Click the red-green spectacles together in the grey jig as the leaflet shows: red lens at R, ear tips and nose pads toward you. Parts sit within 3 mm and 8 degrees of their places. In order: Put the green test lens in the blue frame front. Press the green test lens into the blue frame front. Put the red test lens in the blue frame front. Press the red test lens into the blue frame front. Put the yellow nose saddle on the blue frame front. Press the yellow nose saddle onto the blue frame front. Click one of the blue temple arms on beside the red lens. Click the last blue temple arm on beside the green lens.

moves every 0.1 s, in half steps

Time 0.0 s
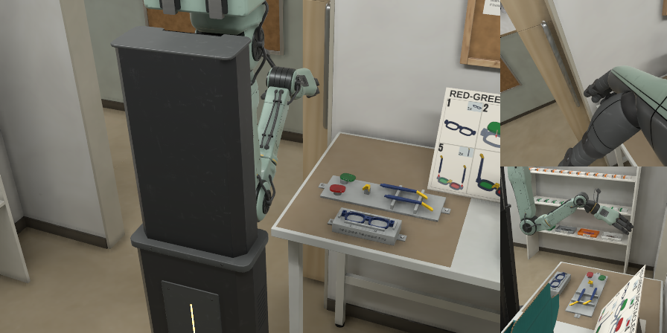C531 R519701697463563568587499549115t519487648i527625649m505626650r484626645e490712571

hold
B495500500
B484500500
B470500500
B460500500
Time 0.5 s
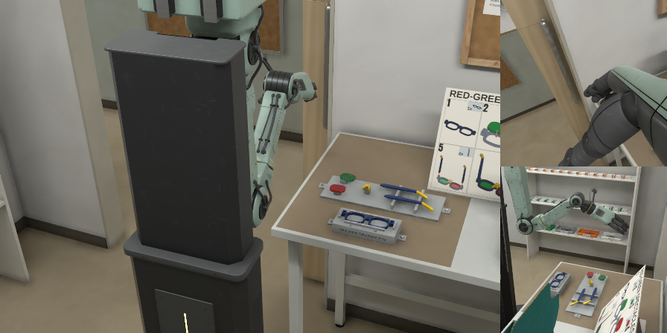C531 R516701689463564567587499549115t519487648i527625649m505626650r484626645e488712565

B456500500
B459500500
B467500500
B480500500
hold
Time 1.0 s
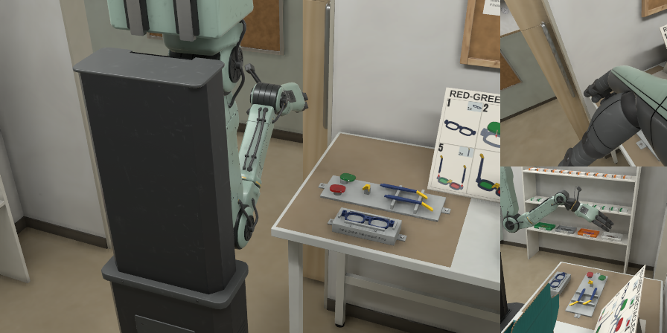C531 R508700672463563568587498549115t519487648i527625649m505626650r484626645e480712547

hold
hold
hold
hold
hold
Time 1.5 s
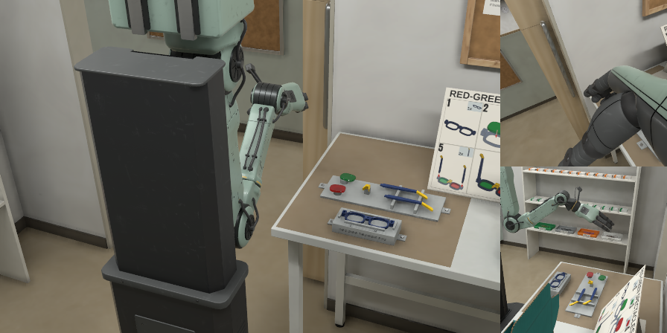C531 R509700673463563568587498549115t519487648i527625649m505626650r484626645e480712547

R500508500e500508500
R501524502e500524500
R501540502e500538500
R500548500e499542498
R499550498e498542494
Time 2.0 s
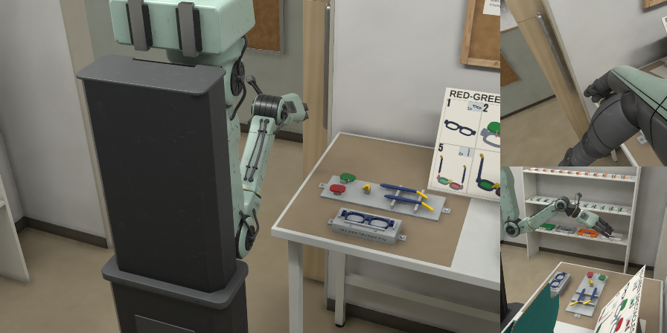C531 R509709673463564568587499549115t519487648i527625649m505626650r484626645e480719547

R500544500e498540497
R500540500e500540500
R500540500e500540500
R500534500e501540504
R500518500e503530508
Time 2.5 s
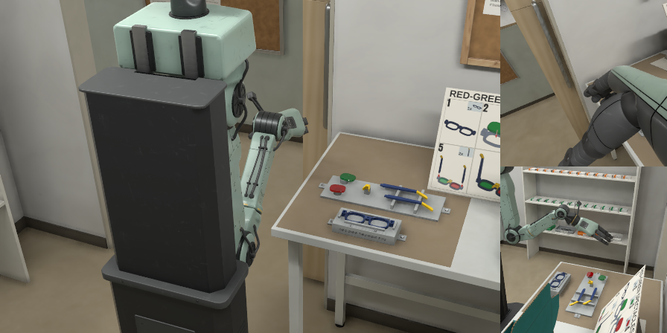C531 R509720673463563568587499549115t519487648i527625649m505626650r484626645e480730546

hold
hold
hold
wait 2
Rm500498500
Ri497500500m500477498r500488501
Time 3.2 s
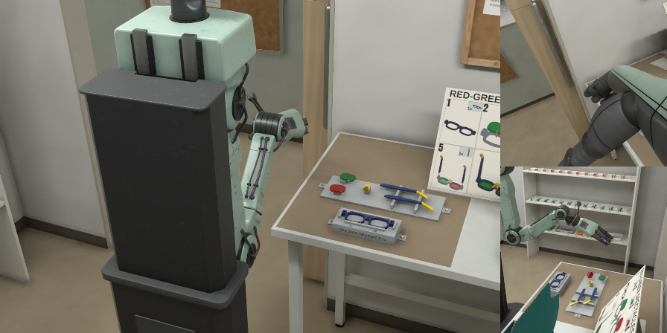C531 R509721673463563568587499549115t519487648i527625649m505624650r484626645e480732547

Ri495500500m501448482r500451492
Ri493500499m502436455r502430465
Rm502454450r503441438
Rm502481465r503473446
Rr501495471
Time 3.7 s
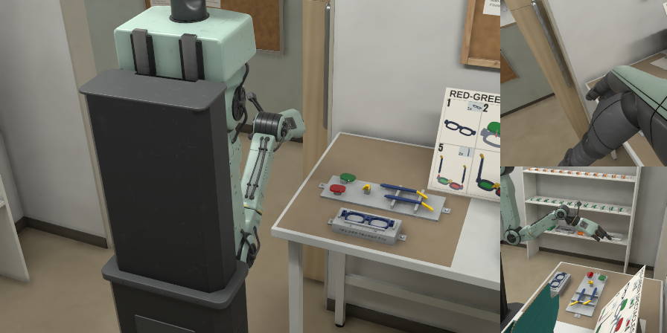C531 R509721673463563568587499549081t520487647i520621650m508553596r486548584e480732547

Rm500499493r500500491
Ri500501500m500500494
R510498493500498497500t500503501i500497500m500500496r500500499
R524496479498496494500t500507501i500493500
R541494461496494488500t500510501i500491500
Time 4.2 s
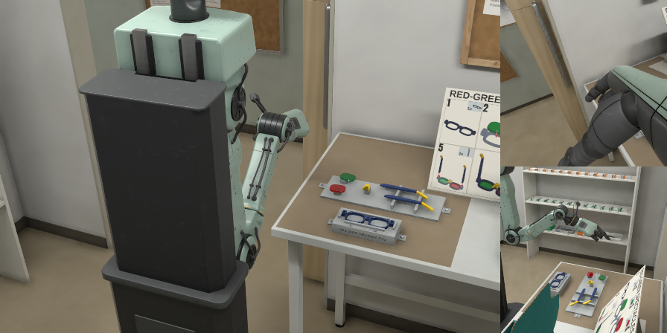C531 R513720670464565566586496551072t520492649i520615650m508553590r487548580e481732546

R557492446495490484500t500511500i500491500
R568492438494488482500t500510500i500490500
R572492433494488479500t500510500i500490498
R572492433493488478500t500510500i500489492
R572494433491488479500t500510495i501490486
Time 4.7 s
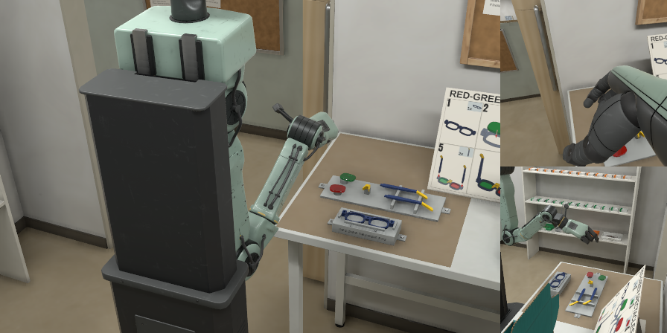C531 R532718651470575559578483561047t520509649i520597645m508553590r487548580e482732543

R573494434493488480500t501511488i502491483
R573494434494488479500t501510484i502492489
R573496434493488478500t501507486i501496495
R573496434491488479500t501505491i500497499
R572496433491488479500t501505496
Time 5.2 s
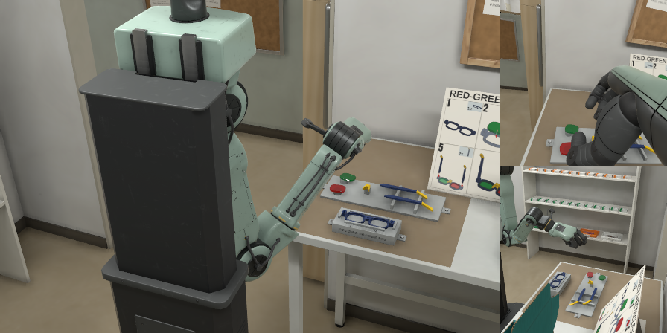C531 R553717632480583551565472571028t522523630i522587631m508553590r487548580e489732544

R572498433491488479500
R572498433493488480500t499499502i500499500
R573498434493488480500t500501501i501496499m500500498r500500499
R572500433491490479500t500499499i500500499m500499500r500501500
R572500433493490478500t501502498i500501500m500500501r500501500
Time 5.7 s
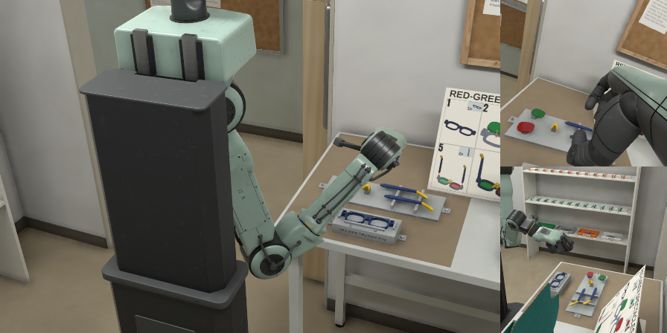C531 R571717615491589545552466578024t522525630i523584630m508552589r487548579e500730543

R569500435494488479500m500500501r500500501
R566500437493488480500
R555500450493492485500
R539500465494494489500
R520498480
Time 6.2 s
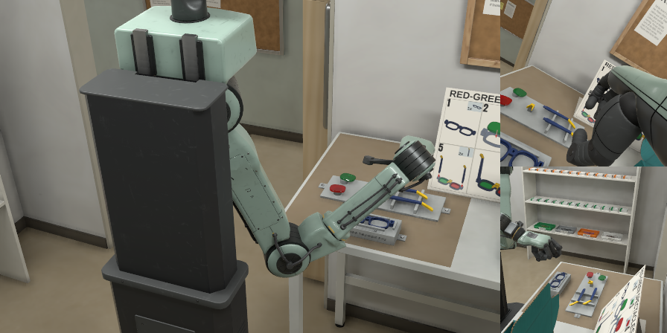C531 R588717600501591541538462584024t522526628i522586630m508552590r487548580e511726540

R507500492498500497500
hold
hold
R498500504
R493508518497502502500
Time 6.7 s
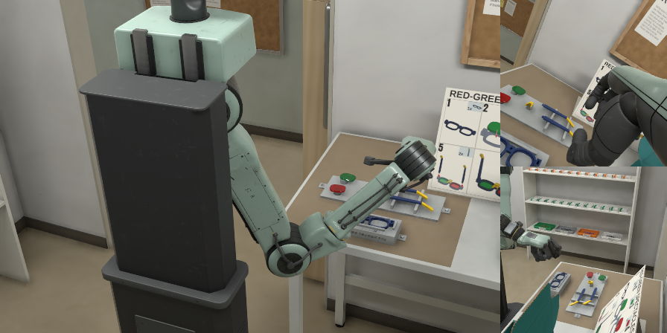C531 R589717600502592539538463585024t522526628i522586630m508552590r487548580e512726540

R487518535494504502500
R480528556488506501500
R473534571485506504500
R469540581485508504500
R469542584484508502500
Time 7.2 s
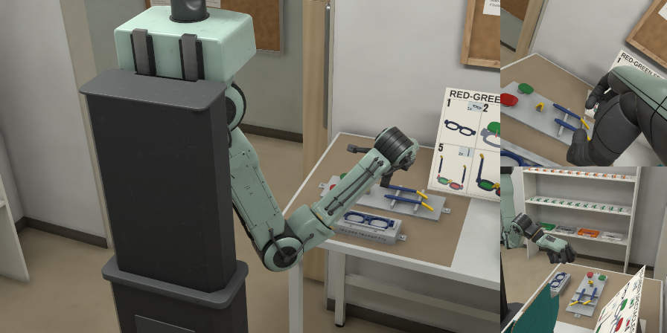C531 R582727617501596527544475586024t522526628i522586630m508552590r487548580e507727546

R469542584482508503500
R469540584482508503500
R467542585484508502500
R470542586485510504500
R470542586485510504500
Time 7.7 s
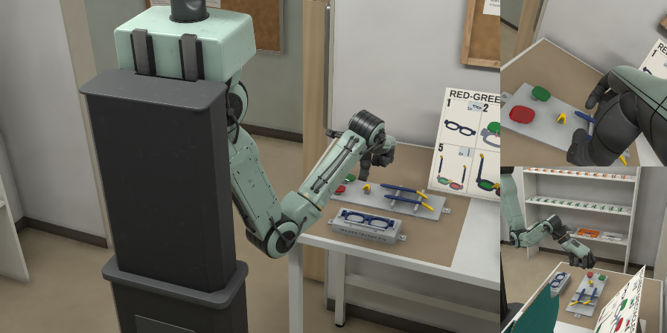C531 R574738638499599512551490586024t522526628i522586630m508552590r487548580e504726557

R470542586484508502500
R469542584484508502500
R469544584485508504500
R472546579485508504500
R475546567488506501500
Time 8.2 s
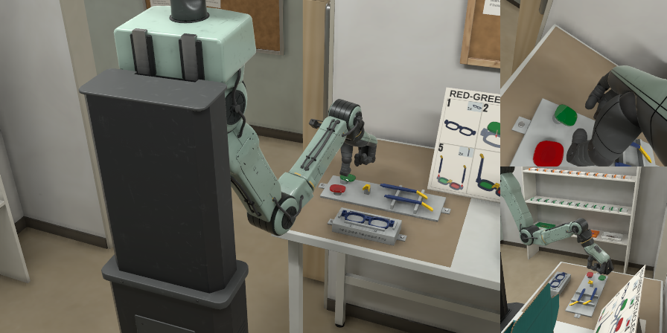C531 R565751662495600495558507581024t522526628i522586630m508552590r487548580e505722572

R486540541493504500500
R493534518
R498520504
hold
hold
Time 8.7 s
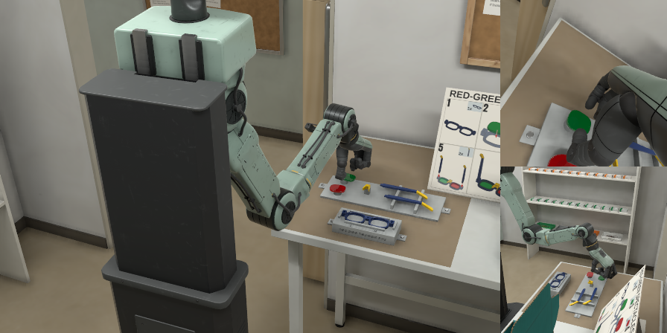C531 R563757665495600493559509580024t522526628i522586630m508552590r487548580e504721575

hold
R502510499t500503500i500497500
R502518499t500505500i501495500
R499516498
R500510500t500503500i501495500
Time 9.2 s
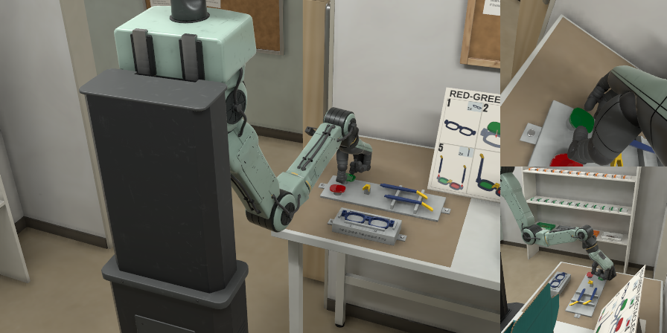C531 R563760665495600493559509580018t522530628i523582630m508552590r487548580e504721574

Ri500495500
Rt500501500i500495500
Rt500499499i500499499m500500499r500500499
Rt500502499i500498499m500500496r500500496
hold
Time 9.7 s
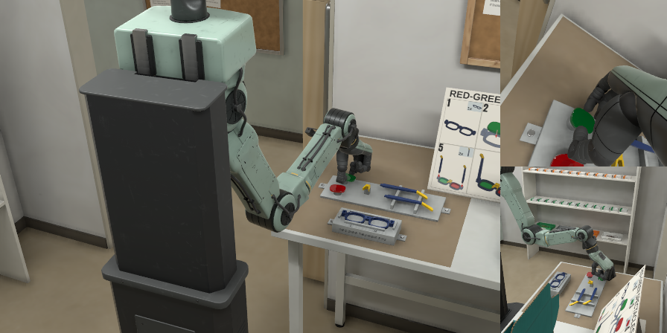C531 R564761665495600493559509580016t523531629i523579630m508553587r487548578e504721574

Rt500504499i501496499m500500496r500500496
R500498500m500500496r500500497
R499482498m500500496r500500497
R500462493500498500500m500500496r500500497
R498458464500496500500m500500496r500501497
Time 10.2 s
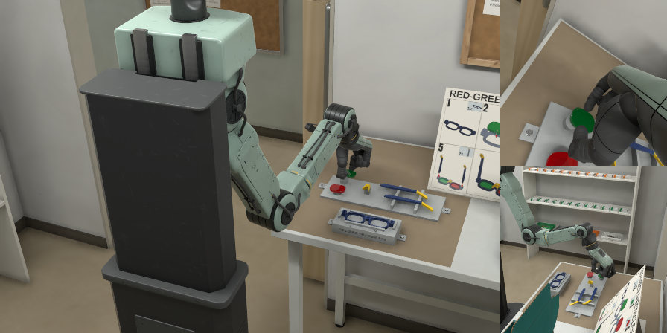C531 R563755664495600493558508581016t523531629i523580631m508553581r487549573e504721574

R498468431500494500500
R496484410502492499500m500501498r500501498
R496494402503490500500
R495500398501490502500m500501499r500501498
R495502398500492500500
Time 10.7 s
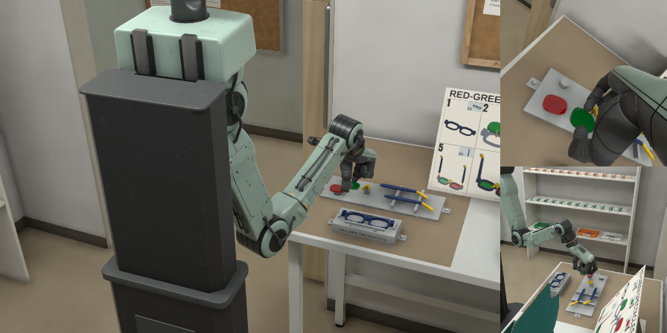C531 R563752638497600496551505586016t523531629i523580631m508554578r486550569e499727559

R495502398500492500500
R496502400500490500500
R497504404500490500500
R496508412498492501500
R496520442
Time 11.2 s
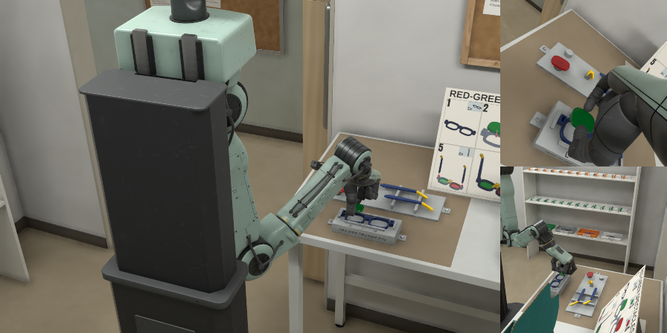C531 R562752615498600497545504589016t523531629i523580631m508554578r486551569e490731544

R498528474498498501500
R501520492
hold
hold
hold
R497502500498500497500t500502499i500496499
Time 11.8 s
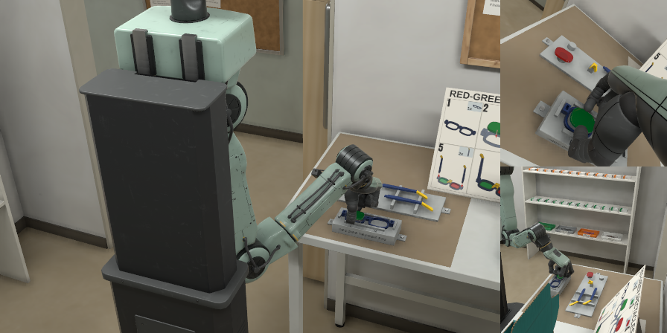C531 R562756611498600496544504590016t523531629i523580631m508554578r486551569e487732543

R497506500498498494500t500501500i500499500
R497504500t500499500i500501500
hold
Rt500498500i500502500
Ri500502500
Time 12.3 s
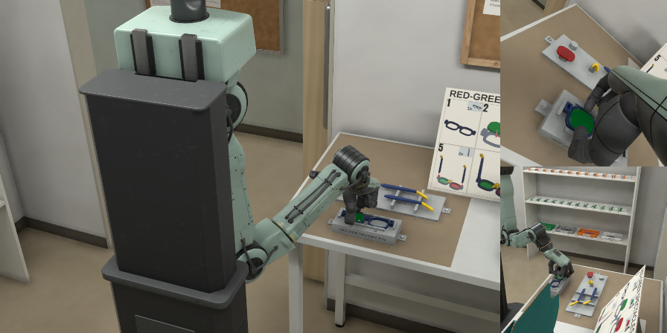C531 R561757611500600495543504590018t523530629i523580630m508554578r486551569e486732542

R499494496t500497500i499504500
R497488490t500497500i499506501
R492488476i499505500m500499504r500499504
R490496467i500502500m500499507r500499506
R495504476m500499508r500499507
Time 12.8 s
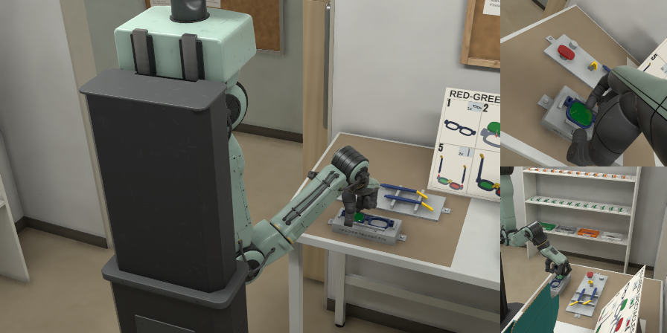C531 R560755607500600496543504590024t522527629i522587631m508553580r487550571e484732540

R497512492m500500507r500499506
R500518500r500499504
R500520500r500499503
R499524498i499501501m500500501
R498528497
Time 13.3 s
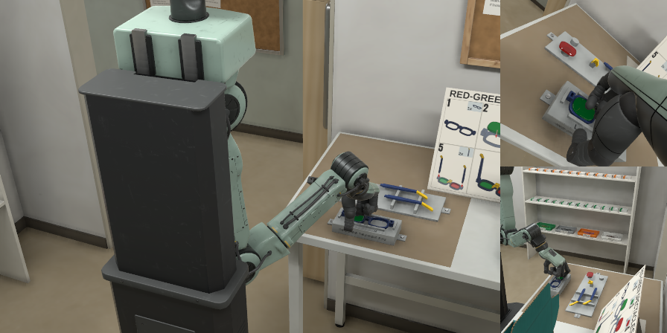C531 R560757606501600497543502590023t522526629i523584627m508553589r487548579e482732539

R498526497i499502504
Ri499503505
Ri499504506
Ri498504507
Ri498505507
Ri498506507
R496522495i498507507
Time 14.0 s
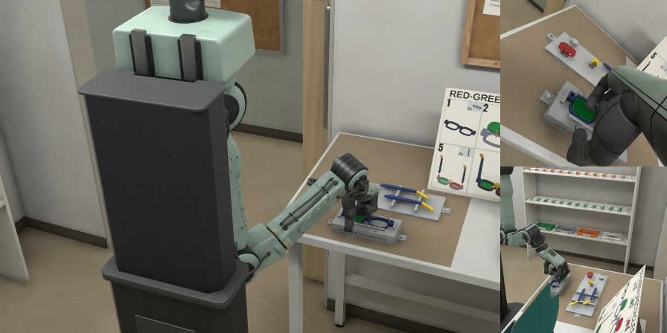C531 R560757606501600498543501590022t522527629i523584628m508553589r487548580e482732539

R498506497i498508507
R497486500497500502500i498509507
R499462516500500500500
R498446534502498499500i499504501
R494464562502494499500i501496497
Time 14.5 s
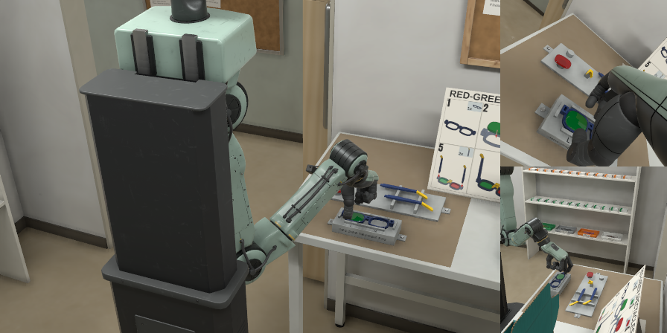C531 R559749611502600499542500591027t522526629i521592635m508553589r487548580e485732541

R490494583500492500500i502494496
R489508594501492502500i501495496
R488510597501492502500
R487512595501492502500
R489512594503494500500
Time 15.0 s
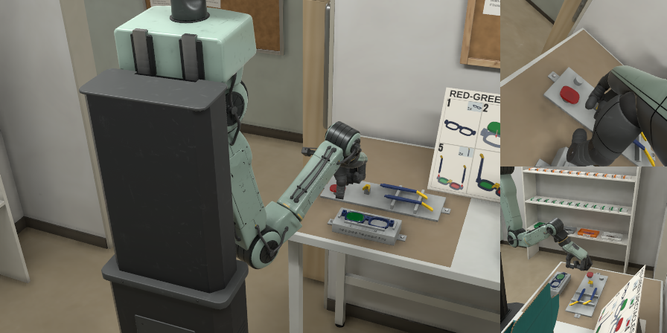C531 R556751637500600498535502594024t522526629i522586630m508553589r487548580e494730552

R488516587503494500500
R491520574503494500500
R496526548
R499528521504498499500
R498520504
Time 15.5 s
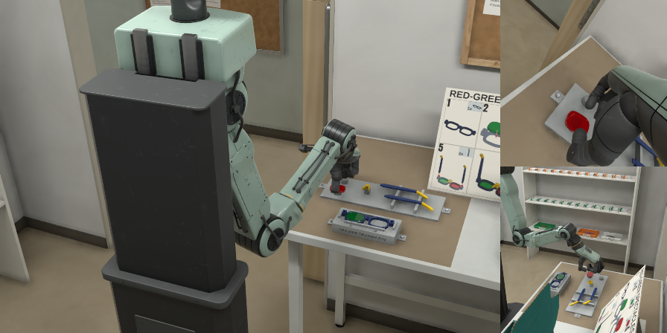C531 R554757651500600499532501595024t522526629i522586630m508553589r487548580e497728560

hold
hold
hold
R500510500t500502499i501497500
R500518500t500504499i501495500
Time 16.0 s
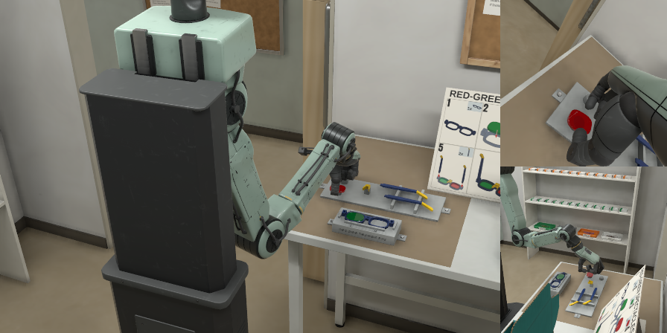C531 R554759651500600500531500595022t522528629i523585630m508553589r487548580e496728559

R500516500t500504500
R500510500500498500500t500503500i500495500
Rt500502500i500495500
Rt500502500
Rt500499500i500499500
Rt500502499i500498499m500500496r500500497
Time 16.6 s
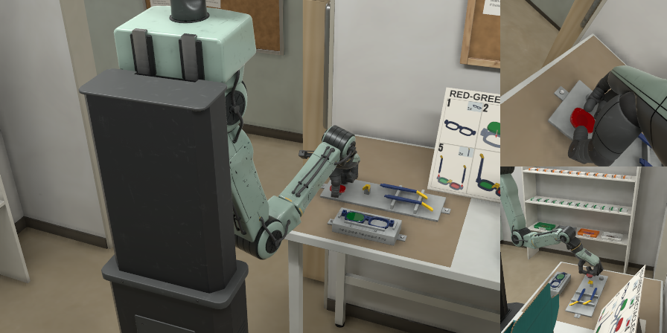C531 R554761651500600500531500595016t522531629i523580631m508553589r487548580e496728558

Rr500500496
Rt500504499i500496499m500500496
R500498500i501495499m500500496r500500496
R502482499m500500496
R505466494500502500500m500500496r500500497
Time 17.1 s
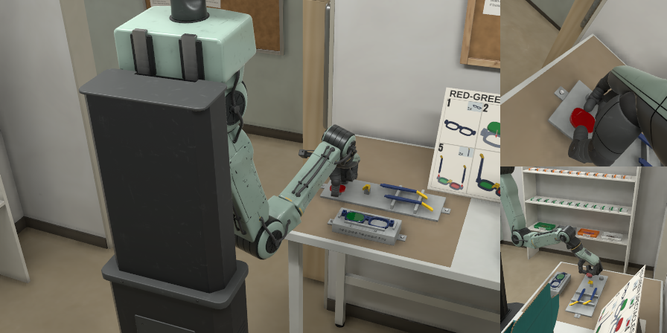C531 R554759650500600500531500595016t522531629i523580631m508553582r487548574e496728558

R515460471500504500500m500500496r500501497
R526466445500504500500
R534480426500506500500
R539494415498508501500m500501499r500502498
R541500411498506501500
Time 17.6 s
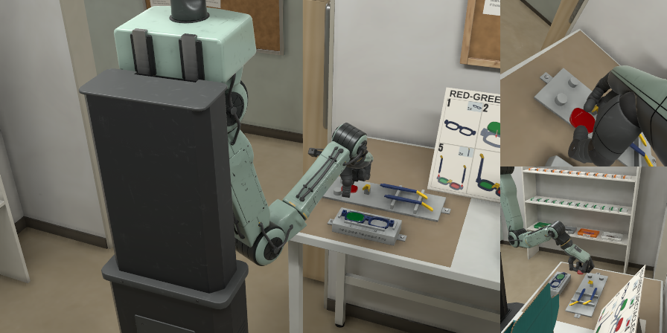C531 R562752635500600500536500593016t522531629i523580631m508553578r487550570e496729553

R542500413498506501500
R540500414498508501500
R540500414500508500500
R538504418499506498500
R533510427497506500500
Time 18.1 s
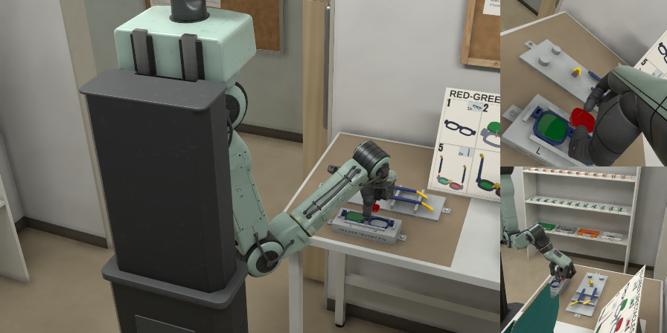C531 R573752611500600501542499591016t522531629i523580631m508554578r487551569e495730545

R522518453
R511526479
R504518495
R500506500
hold
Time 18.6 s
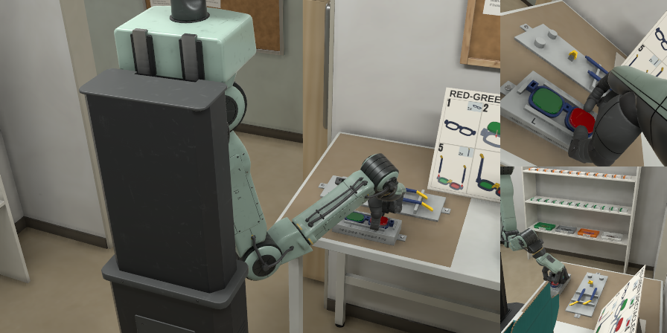C531 R576756604500600500543500590016t522531629i523580631m508554578r487551569e494731543

R498500501500502500500
hold
R500500500
Rt500502499i500496498
R502502499502500506500t500501500i500499500
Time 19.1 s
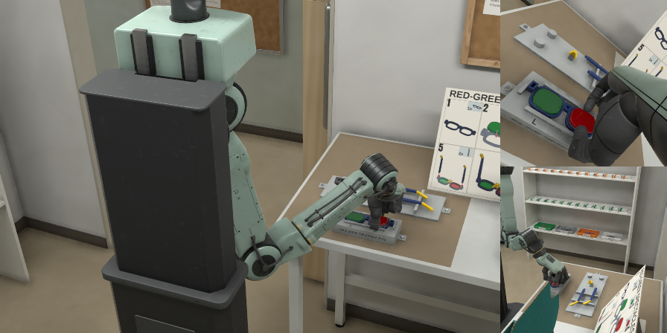C531 R576756605500600500544500590016t522531629i523580631m508554578r487551569e494731543

R502504499504502509500t500499500i500501500
hold
Rt500498500i500502500
Ri500502500
Rt500497500i500504500
